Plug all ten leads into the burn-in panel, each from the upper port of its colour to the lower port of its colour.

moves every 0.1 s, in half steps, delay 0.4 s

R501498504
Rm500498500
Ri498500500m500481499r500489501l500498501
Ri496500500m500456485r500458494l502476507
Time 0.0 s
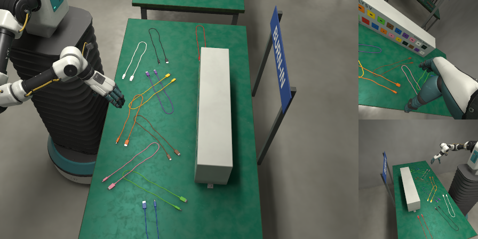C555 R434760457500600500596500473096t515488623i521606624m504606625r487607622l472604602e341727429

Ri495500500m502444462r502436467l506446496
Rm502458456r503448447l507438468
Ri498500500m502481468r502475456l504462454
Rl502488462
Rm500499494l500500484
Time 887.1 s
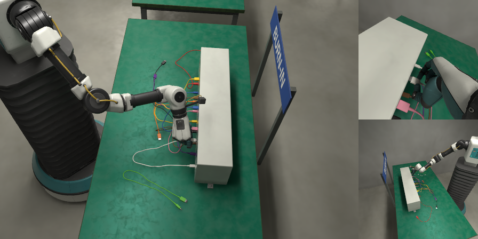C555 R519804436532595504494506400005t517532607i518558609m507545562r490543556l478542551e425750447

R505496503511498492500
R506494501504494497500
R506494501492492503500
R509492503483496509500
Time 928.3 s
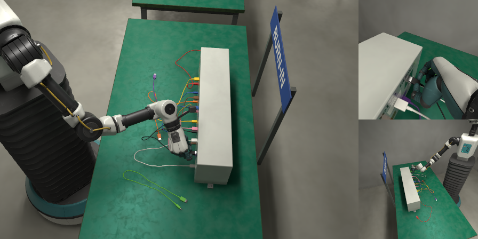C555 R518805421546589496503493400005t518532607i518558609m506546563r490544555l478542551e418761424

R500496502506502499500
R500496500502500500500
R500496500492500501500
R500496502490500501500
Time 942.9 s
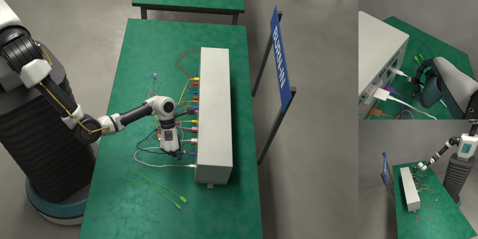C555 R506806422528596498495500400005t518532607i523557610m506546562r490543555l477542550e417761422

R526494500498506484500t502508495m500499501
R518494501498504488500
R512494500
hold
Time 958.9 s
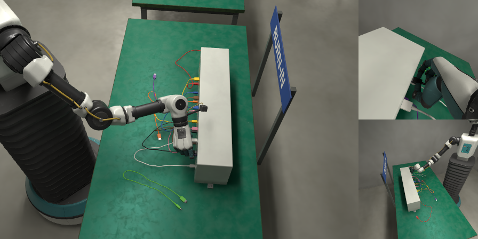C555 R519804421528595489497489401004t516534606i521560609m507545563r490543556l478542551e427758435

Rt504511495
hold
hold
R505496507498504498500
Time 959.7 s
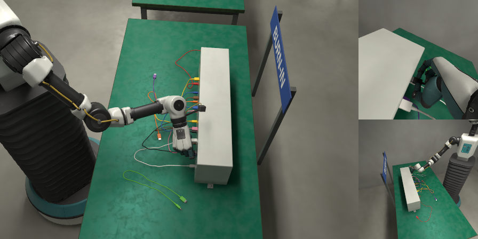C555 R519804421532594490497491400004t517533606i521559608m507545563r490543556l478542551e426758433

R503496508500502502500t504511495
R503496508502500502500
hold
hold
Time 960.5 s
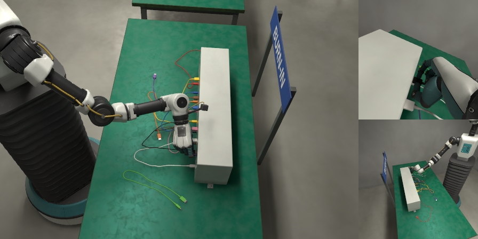C555 R519804422529594483490485402004t519533606i521560609m507545563r490543556l478542551e428757440

R503500504515498494500
R502500502517498493500
R503498504516498496500
R503498504510498499500
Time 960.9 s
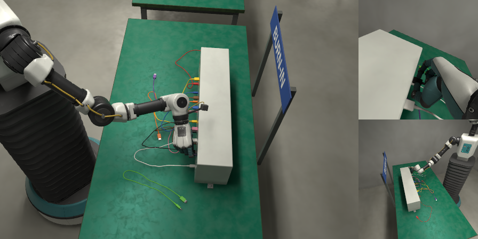C555 R519804422529594483490485402004t519533606i521560609m507545563r490543556l478542551e428757440

hold
R503498506
hold
hold
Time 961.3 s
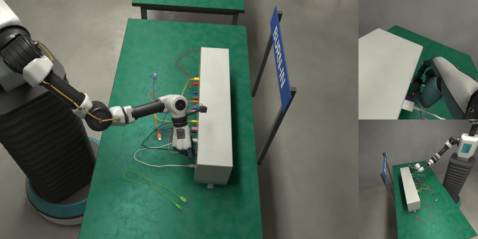C555 R519804422533594493490496401004t519533606i521560608m507545563r490543556l478542551e427758434

R505496505499500504500
R505496505497498509500
R505496503503496504500
R505498503507494495500
R505498503503498491500
R505498505493504493500
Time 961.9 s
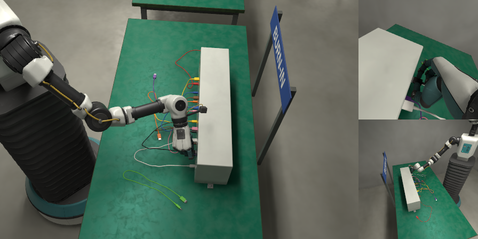C555 R519804422532594494490496401004t519533606i521560608m507545563r490543556l478542551e427757434

R505498507486506498500
R505496509486506504500
R505494505499502508500
R505494503513496506500
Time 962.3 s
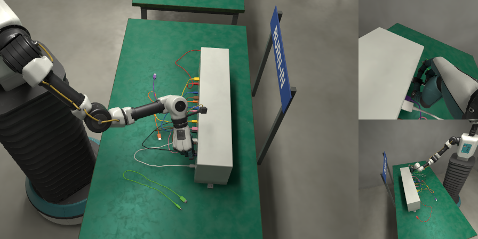C555 R519804422533594496493498400004t519533606i521560608m507545563r490543556l478542551e426757432

R505496503510494501500
R505498503501496494500
hold
Rt504511495i500486491
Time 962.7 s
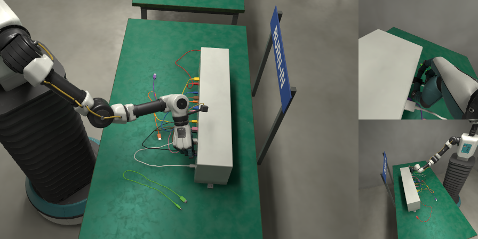C555 R520804422531594488488492401004t519534606i521560609m507545563r490543556l478542551e428757437

R505496505
hold
hold
hold
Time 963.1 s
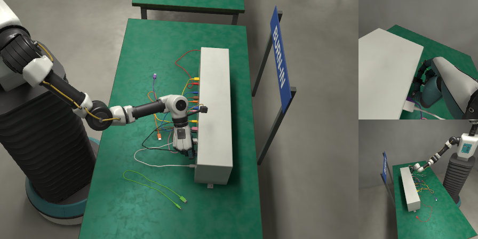C555 R520804422533594492491495401004t519534606i521560608m507545563r490543556l478542551e427757434

hold
R505494507499502504500
R505494507499502506500
R505494505506498501500
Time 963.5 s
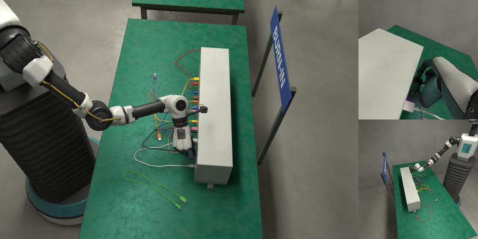C555 R520804422533594492490495401004t520533606i522560608m507545563r490543556l478542551e427757434

R505496505509494495500
R505498505503496491500
R505498505493502493500
R505498507488506500500
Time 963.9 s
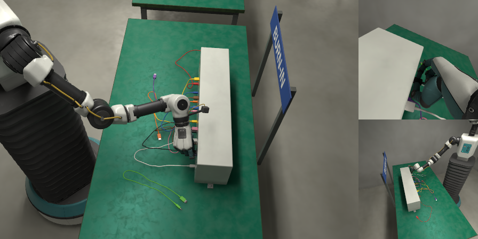C555 R520804422530595492489495401004t520534606i522560608m507545563r490543556l478542551e428756436

R505496509489506506500
R507494507501500506500
R505494505511494504500
R505494505508494499500
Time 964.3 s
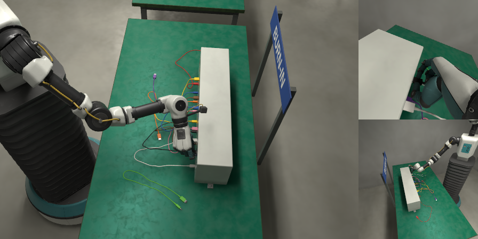C555 R520804422534594492489495401004t520533606i522559608m507545563r490543556l478542551e427757434

R505496505499498496500
hold
R505496507500498498500
hold
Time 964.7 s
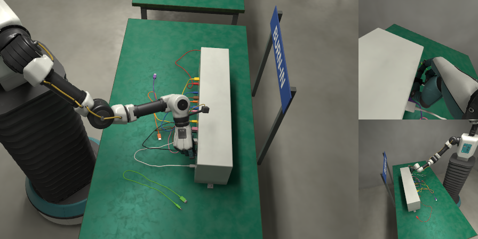C555 R520804422531595493489496401004t520533606i522559608m507545563r490543556l478542551e428756436

hold
R503496504
R500496502t502509496i499488493
Rt501503499i499496498
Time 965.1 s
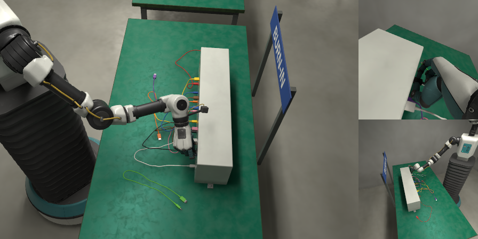C555 R520804422532594492489495401004t520533606i522560608m507545563r490543556l478542551e428757435

Rt500499500i501501500
Rt500497501i502503500
Rt500494501i501505500
Rt499494501i499506499m500499505r500498503l500498503
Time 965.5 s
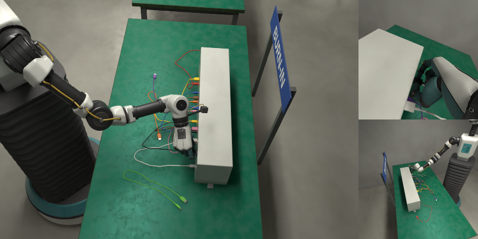C555 R520804422533594492490496401004t520533606i521559608m507545563r490543556l478542551e427757435

Rt498497500i497504500m500498507r500499503l500499503
Rt498500499i497502500m500498507r500498506l501498505
R494498501t498501499m500500506r500499503l500499503
R488498500502498502500i498500499m500500505l500500502
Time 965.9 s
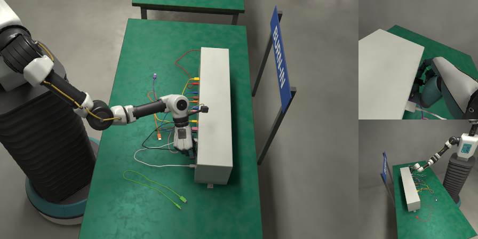C555 R521804422533594493490496401011t520529607i522563608m507545563r490543556l478542551e428757435

R479498497505494503500i499500500r500500502l501499503
R475498496507494503500
R477498497507494503500l501499503
R486498500504496501500r500500502
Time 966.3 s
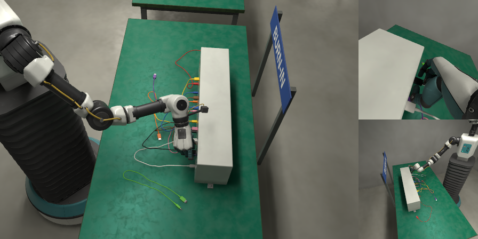C555 R520804422533594493490496401012t518528606i518566608m507544572r490541561l478540556e427757434

hold
Rr500500502
R498496500
Rr500499501
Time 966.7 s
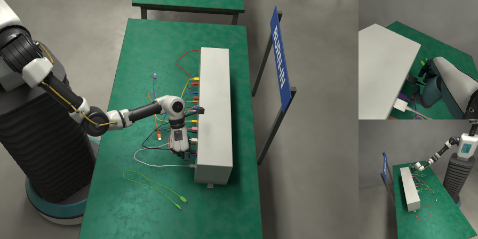C555 R516804421531595498494500400012t517528606i518567608m507543574r490541563l479539559e424758428

R496496501500502500500
R496496503500508500500
R496496503500510500500
R498496502500510500500
R498496502500508500500
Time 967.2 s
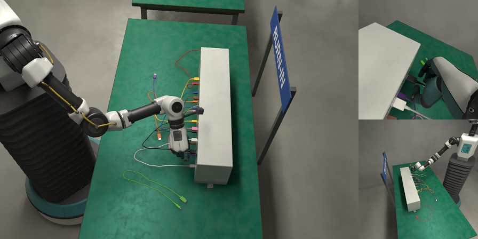C555 R516805421531595498495500400012t517528606i518567608m507543574r490541565l479539559e423758427

hold
R496498501500502500500
hold
Rt500505500i500495500
